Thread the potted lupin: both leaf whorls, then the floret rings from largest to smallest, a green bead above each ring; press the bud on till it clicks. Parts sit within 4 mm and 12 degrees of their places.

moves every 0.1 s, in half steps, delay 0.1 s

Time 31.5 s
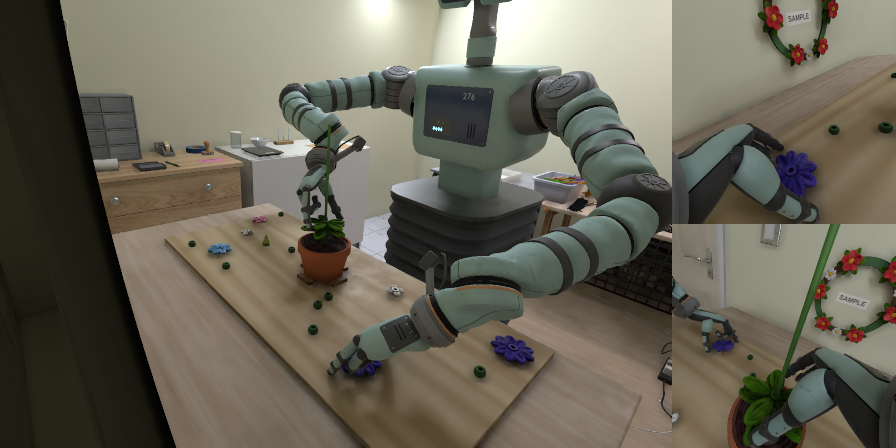C522 R497561416535587465429500429049t512496605i513577606m505538553e473509518 L513588353476587544588500548052t513504604i513417605m505463562e609532375

Re502426475
Re507428474
Rt500504501i500495500e508442478 Lt500494500i500505500
R500498503t500501500i500499500 Lt500488500i500510500
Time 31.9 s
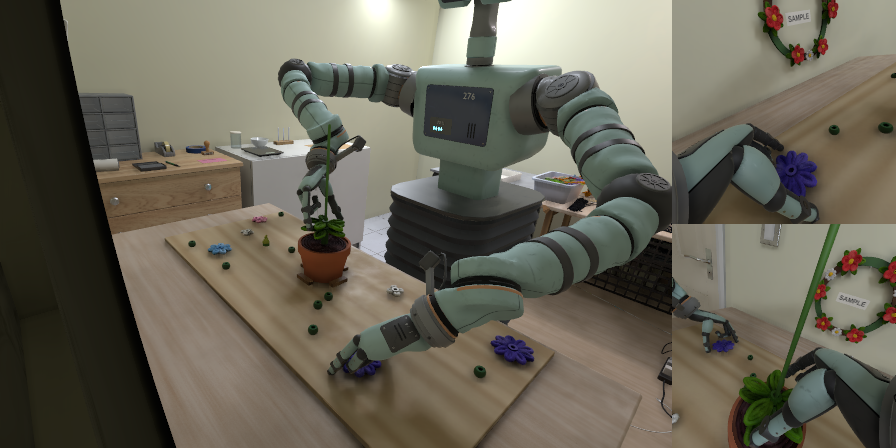C522 R497561416535586464429500429049t512496605i512577606m505538553e473495513 L513588353476587544587500548051t513503604i513418606m505463562e609532375

Rt500499500i500501501 Lt499487500i500511500
Rt500499500i500502501 Lt499498500i500501500
Rt500498500i500502501 Lt499494500i500505500
Ri500502500 Lt500490500i501509500m500500497
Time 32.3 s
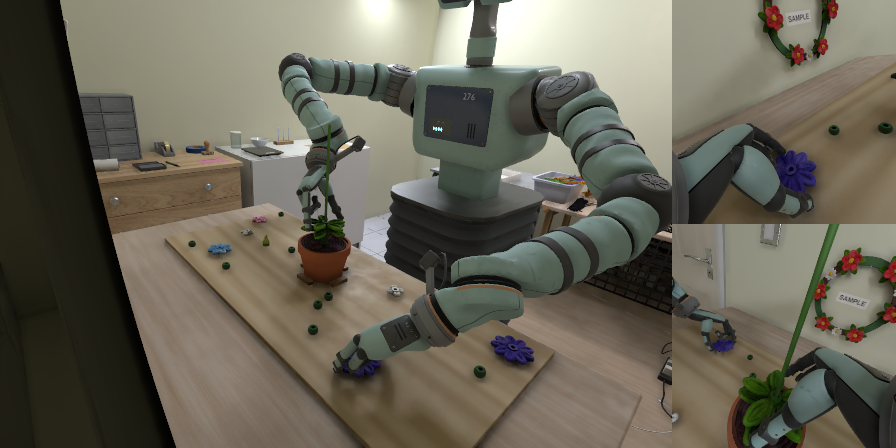C522 R497561417535587465429500429054t512493604i512581606m505538553e474494513 L513587353476587544587500548039t513496604i513425606m505463562e609532375

R498498507t500498499i500506498m500499503 Lt500488500i501512500
R488496517t501497499i501509497m500500505 Lt500488500
R473494530i501507498m500500505 L500490503t500487500i500510500m500500497
R459492544m500500505 L501474504
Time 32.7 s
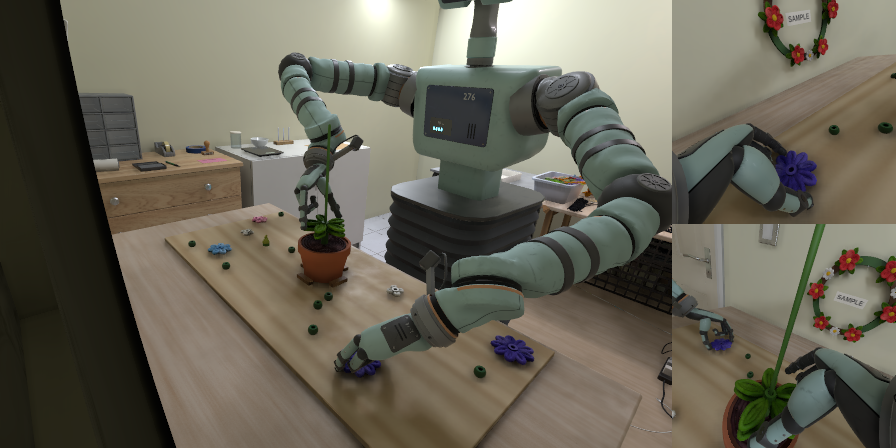C522 R494561420535587465429500429060t513491603i513588604m505538557e473493517 L513587353476587544587500548035t513493605i513428606m505463559e609532375

R451494553m500499504 L501450507t500488499m500500497
R450500556500498500500m500499504 L500424516
R455512552500490500500 L499410527t500490499i501510499m500500498
R465530542500478500500 L496404542
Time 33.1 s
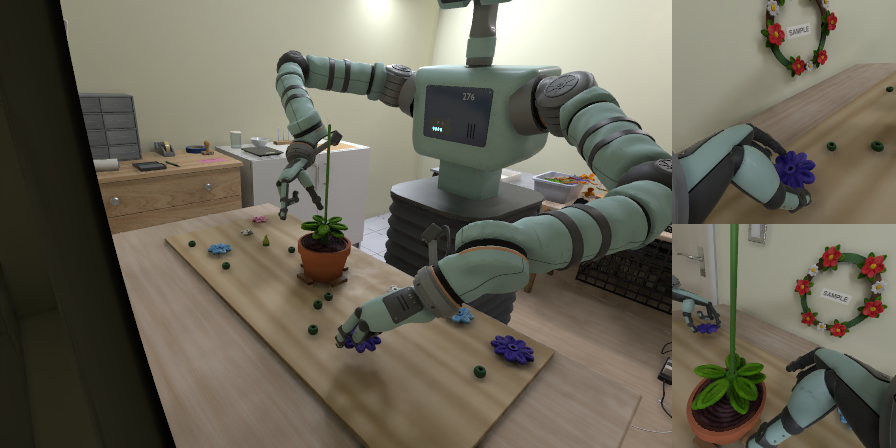C522 R483562431536587466432500427060t513490603i513589604m505537562e470492529 L513573356476587543587501549033t513491605i513428606m505463556e613524371

R471540531500470500500 L496406555m500500498
R473544527500468500500 L495410561502500499500e508442488
R476546525500470500500 L495410561
R478544526501470502500e517470432 L495408561m500499498
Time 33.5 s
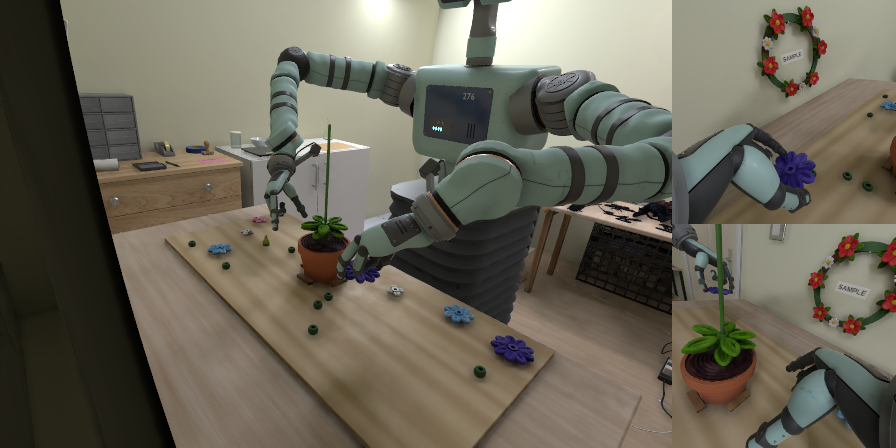C522 R477572437544586475450500413061t513490603i513589604m505537562e472487525 L511553368476587543587500549032t513490605i513429605m505463554e616511369

R481538524501472502500 L497410562t500492499i500507500
R487530521500478500500 L495410563t500494499i500506500
R493520516500486500500 L494410565t500496500i500505500
L494410565t500497500i500504500m500500501
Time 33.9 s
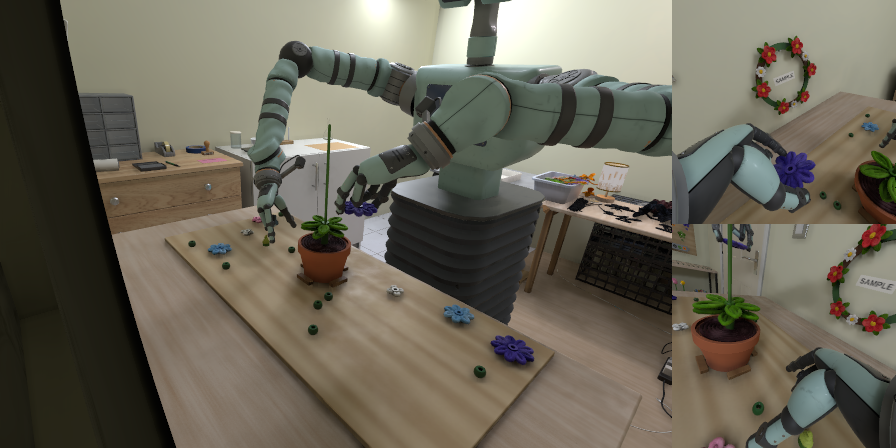C522 R473580442547587483466500406061t513490603i513589604m505537562e473487517 L510532383476587543587500549033t513491604i513429605m505462552e615501368

L492412566t500497500i500503500
L489416569t500492500i500508500m500501502
L485422570t501490500i501510500
L480432571t501489499i501511499m500501500
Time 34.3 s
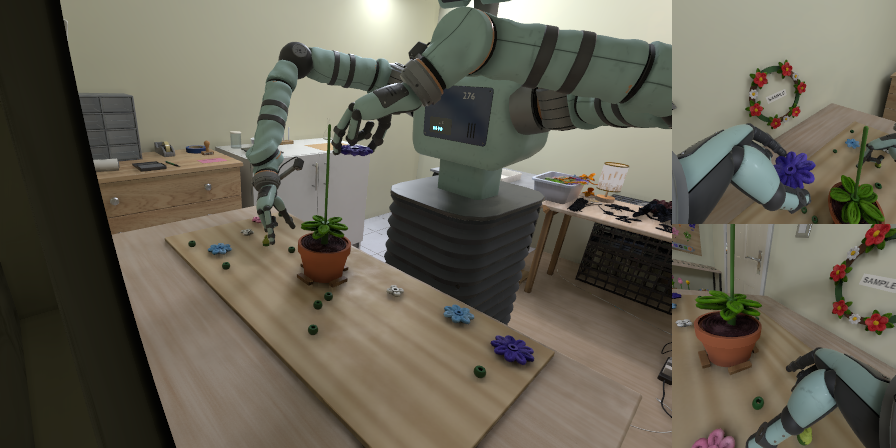C522 R474579442547587483466500406061t513490603i513589604m505537562e473487517 L508516396476587543587500549032t513490605i512430605m505463554e609492369

L478448565m500500499
L481470549m500499499
L489484530501500502500t500491499i500508500m500499499
L496492514t500494499i500506500
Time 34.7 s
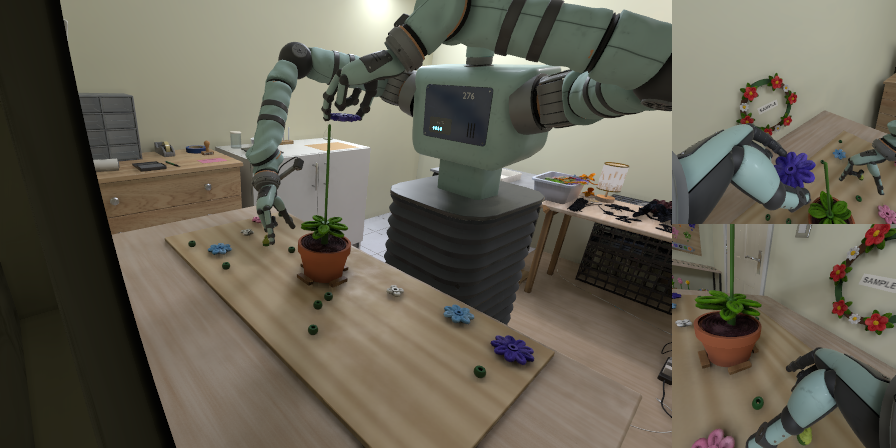C522 R473580442547587483466500406061t513490603i513589604m505537562e473487517 L503509407476587543587500549031t513490605i513430605m505462553e602488370

Lt500495500i501504500m500500501
Lt500497500i501504500m500501503
Lt500497500i501503500m500501504
hold
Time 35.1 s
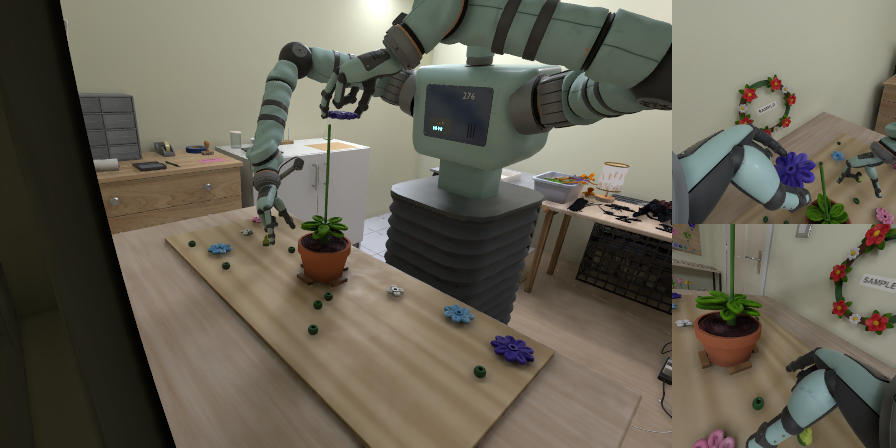C522 R474579442547587483466500406061t513490603i513589604m505537562e473487517 L503509407476587544587500549032t513491605i513429605m505463556e602488370

Lt500493500i500506500
Lt500491499i500509499m500500499
Lt500489499i500511499m500500498
hold
